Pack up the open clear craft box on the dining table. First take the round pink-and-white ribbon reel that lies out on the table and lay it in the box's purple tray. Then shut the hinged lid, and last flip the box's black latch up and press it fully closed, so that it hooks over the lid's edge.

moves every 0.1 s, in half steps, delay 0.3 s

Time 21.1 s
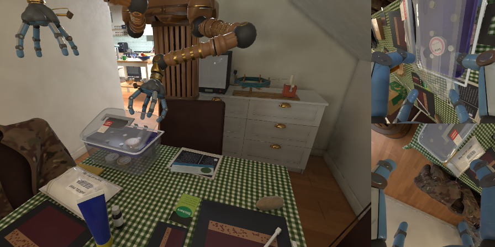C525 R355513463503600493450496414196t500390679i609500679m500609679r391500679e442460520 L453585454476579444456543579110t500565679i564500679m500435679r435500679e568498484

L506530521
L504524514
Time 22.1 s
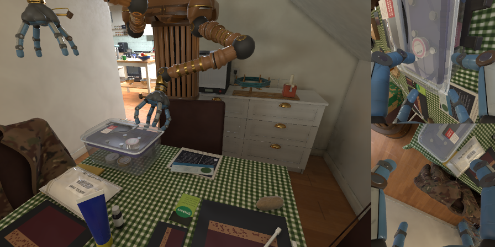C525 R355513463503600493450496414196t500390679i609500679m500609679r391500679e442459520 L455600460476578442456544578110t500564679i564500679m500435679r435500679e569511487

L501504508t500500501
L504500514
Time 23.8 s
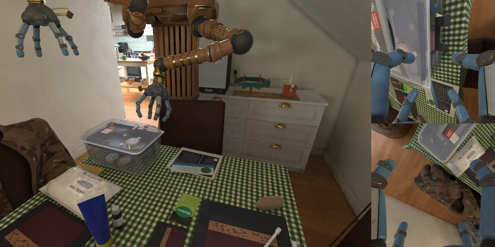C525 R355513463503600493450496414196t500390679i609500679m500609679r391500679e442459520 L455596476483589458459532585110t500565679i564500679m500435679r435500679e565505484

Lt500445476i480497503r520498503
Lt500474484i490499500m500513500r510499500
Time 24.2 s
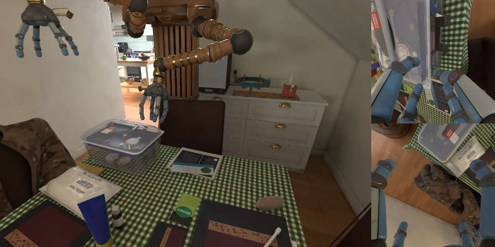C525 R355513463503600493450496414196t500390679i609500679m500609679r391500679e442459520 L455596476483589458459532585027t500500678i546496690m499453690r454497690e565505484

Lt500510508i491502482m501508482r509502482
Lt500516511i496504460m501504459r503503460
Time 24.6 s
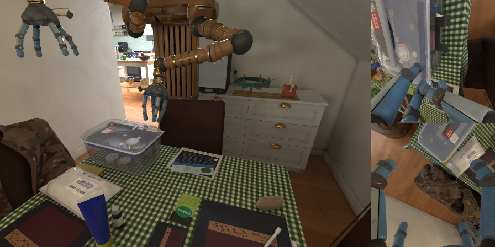C525 R355513463503600493450496414196t500390679i609500679m500609679r391500679e442459520 L455596476483589458459532585000t500474662i532495689m499466689r468497689e565505484

Lm501505470
Lt500509504i506500497m500497492r494500497
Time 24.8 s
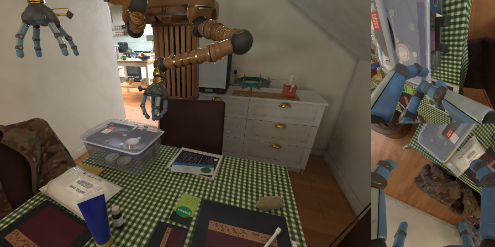C525 R355513463503600493450496414196t500390679i609500679m500609679r391500679e442459520 L455596476483589458459532585000t500477665i522497670m499469675r478498670e565505484

Li503500496m500498497r496500496
L499500504t500502502i502500496r498500496
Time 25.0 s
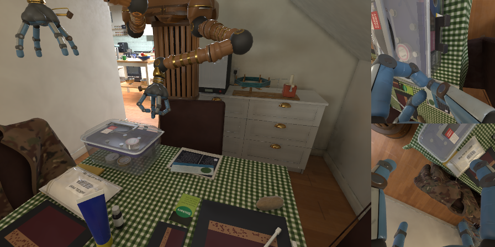C525 R355513463503600493450496414196t500390679i609500679m500609679r391500679e442459520 L455596476483589458459532585004t500492675i527500639m500468642r473500639e565505484

L496510507m500500499
L493524515503500500500t500499500
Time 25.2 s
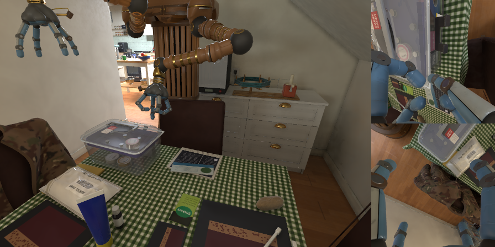C525 R355513463503600493450496414196t500390679i609500679m500609679r391500679e442459520 L455596476483589458459532585012t500498677i532500636m500467634r468500636e565505484

L487544528
L483560538504500498500
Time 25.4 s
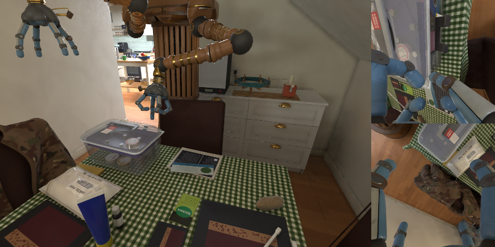C525 R355513463503600493450496414196t500390679i609500679m500609679r391500679e442459520 L455596477483589458459532585016t500501679i534500633m500466632r466500633e565505484

L479564537
L477560530501500498500e466552506
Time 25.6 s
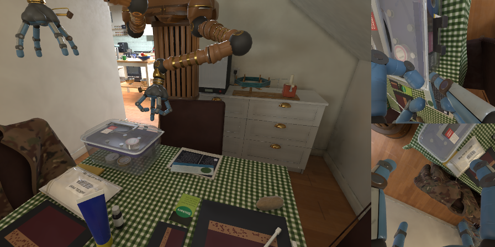C525 R355513463503600493450496414196t500390679i609500679m500609679r391500679e442459520 L455598478483589459459532586015t500500679i534500632m500466632r466500632e564507484

L475552521e469546505
L471540510e469534503
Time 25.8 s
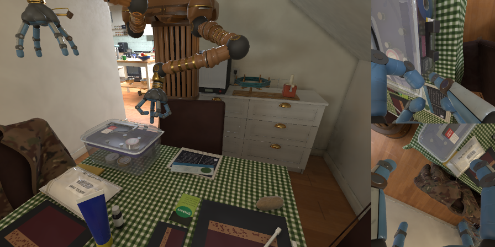C525 R355513463503600493450496414196t500390679i609500679m500609679r391500679e442460520 L453605482483590460459530586014t500500679i534500632m500466632r466500632e561512484

L469518500
L467496496
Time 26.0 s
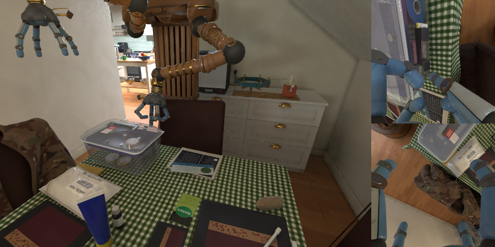C525 R355513463503600493450496414196t500390679i609500679m500609679r391500679e442459520 L450612485484591461459530586014t500500679i534500632m500466632r466500632e557518484

L478476495
L491464498
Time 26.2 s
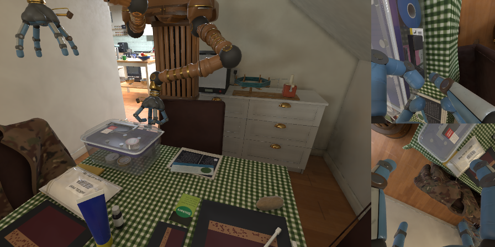C525 R355513463503600493450496414196t500390679i609500679m500609679r391500679e442459520 L448617486484591461459530586014t500500679i534500632m500466632r466500632e553522484

L497460497t500501500
L497464495
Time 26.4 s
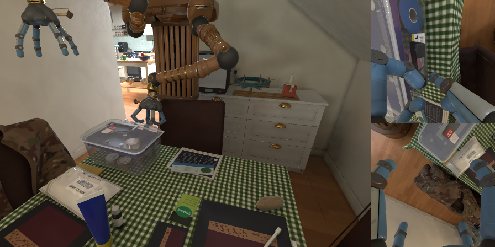C525 R355513463503600493450496414196t500390679i609500679m500609679r391500679e442459520 L444617485484591461459530586014t500500679i534500632m500466632r466500632e550522484

L495470490
L492474488t500499499
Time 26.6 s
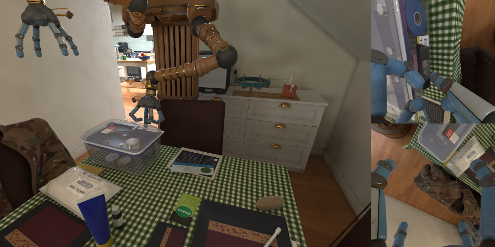C525 R355513463503600493450496414196t500390679i609500679m500609679r391500679e442459520 L443613484484591461459530586015t500500679i534500632m500466632r466500632e550520483

L492482488
L493488489
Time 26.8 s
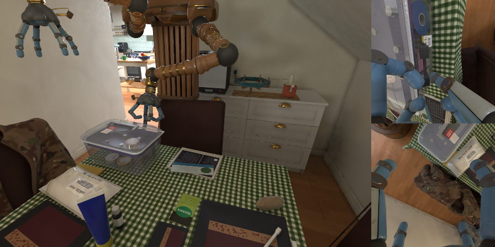C525 R355513463503600493450496414196t500390679i609500679m500609679r391500679e442459520 L443610484484591461459530586016t500501679i534500632m500466632r466500632e550518482

L494492492t500499500
L495496493t500498500
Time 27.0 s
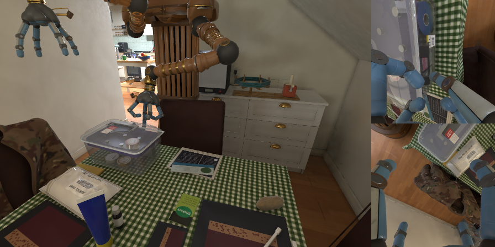C525 R355513463503600493450496414196t500390679i609500679m500609679r391500679e442459520 L442607482484591461460530586016t500501679i534500632m500466632r466500632e550516481

Lt500499500
Lt500500499
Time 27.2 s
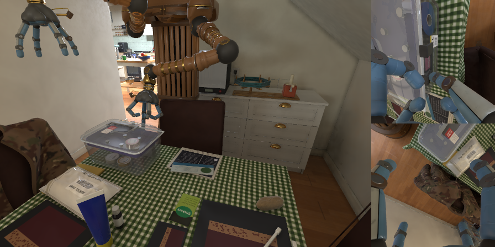C525 R355513463503600493450496414196t500390679i609500679m500609679r391500679e442459520 L441606480484591461459530586015t500501679i534500632m500466632r466500632e549515481

Lt500501500
hold
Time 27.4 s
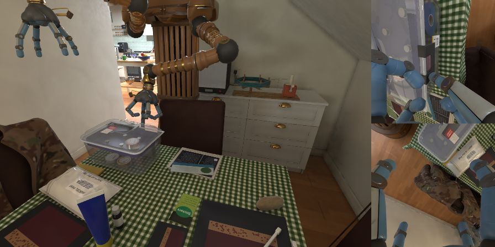C525 R355513463503600493450496414196t500390679i609500679m500609679r391500679e442459520 L441605479484591461459530586015t500500679i534500632m500466632r466500632e549514481

hold
hold
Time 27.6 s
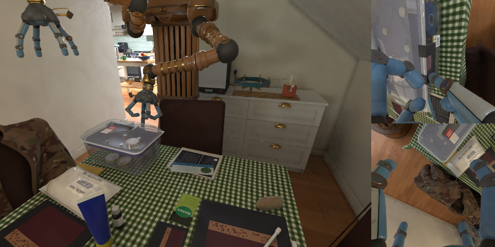C525 R355513463503600493450496414196t500390679i609500679m500609679r391500679e442459520 L441605479484591461459530586014t500499678i534500632m500466632r466500632e549514481

L504488508
L508474515
L511452512501500498500e514478496
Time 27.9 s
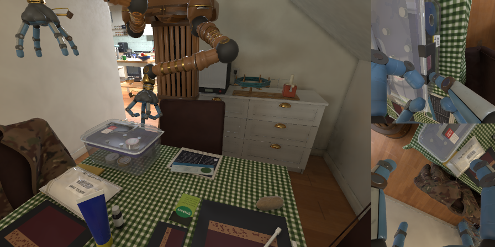C525 R355513463503600493450496414196t500390679i609500679m500609679r391500679e442459520 L441605479484591461459530586015t500500679i534500632m500466632r466500632e549514481

L512430502504500498500e518462494
L505414481508500496500e515446492
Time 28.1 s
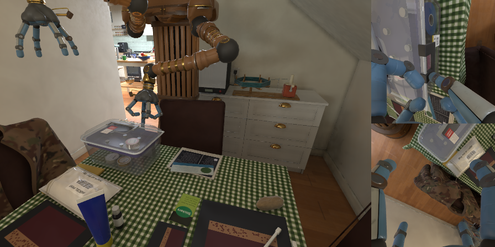C525 R355513463503600493450496414196t500390679i609500679m500609679r391500679e442459520 L442604480484591461459530586015t500500679i534500632m500466632r466500632e549514481

L499410460510500495500
L497414453510500495500
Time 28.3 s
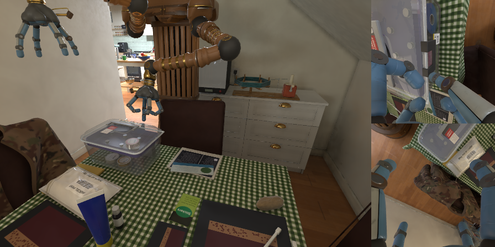C525 R355513463503600493450496414196t500390679i609500679m500609679r391500679e442459520 L443598481484591462460529587015t500500679i534500632m500466632r466500632e551511481

L496422458508500496500
L496442471505500497500
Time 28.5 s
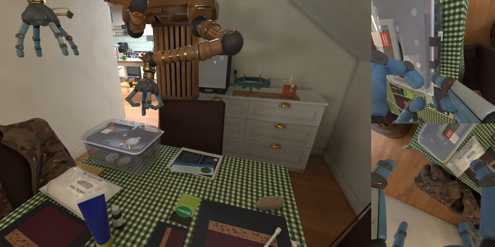C525 R355513463503600493450496414196t500390679i609500679m500609679r391500679e442459520 L444588478485592465460527588015t500500679i534500632m500466632r466500632e553506480

L497464485504500498500
L497482495
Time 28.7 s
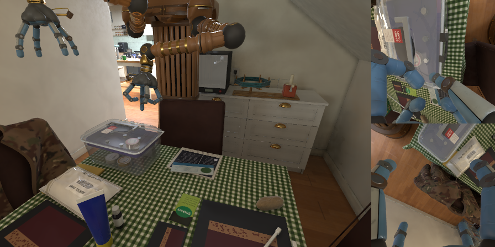C525 R355513463503600493450496414196t500390679i609500679m500609679r391500679e442459520 L444579473486594468461525589015t500500679i534500632m500466632r466500632e554498479

hold
L499498502
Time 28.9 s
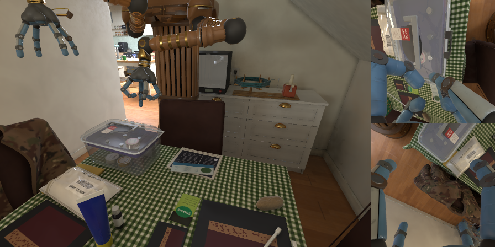C525 R355513463503600493450496414196t500390679i609500679m500609679r391500679e442459520 L444574470487594470461523589015t500500679i534500632m500466632r466500632e555493478

hold
Lt500501500
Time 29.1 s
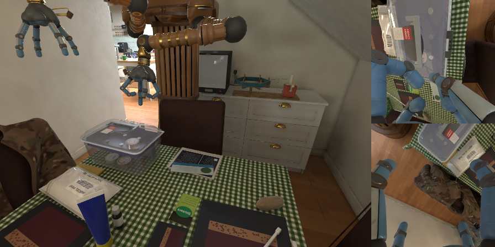C525 R355513463503600493450496414196t500390679i609500679m500609679r391500679e442459520 L443573469487595470461523589015t500500679i534500632m500466632r466500632e555492478

Lt500516506i504500513m500496513r495500513
Lt500552513i524500537m500476537r476500537
Lt500579508i555500545m500445545r444500545
Lt500586494i568500530m500432530r432500530
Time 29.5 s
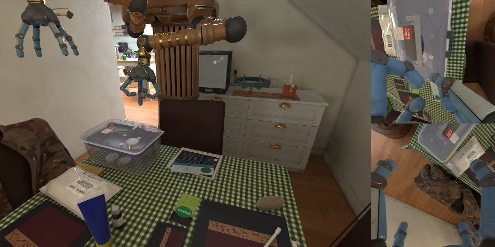C525 R355513463503600493450496414196t500390679i609500679m500609679r391500679e442459520 L444573469487595470461523589015t500500679i534500632m500466632r466500632e555492478

Lt500556489
Lt500531490i525500499m500475499r475500499
